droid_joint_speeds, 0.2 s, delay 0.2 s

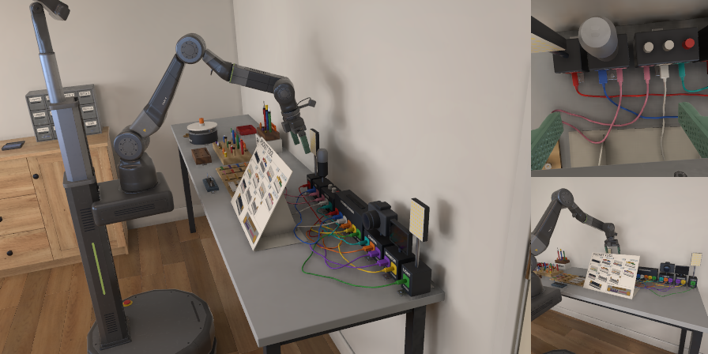R joints 19 46 63 5 57 -17, 662 -262 1048, 26 -2 -97, -7 -100 0, 110. Torso joints 513. Base. Camera -24 -1866 1619, 29 88 -37, 94 -34 -7

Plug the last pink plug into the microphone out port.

done
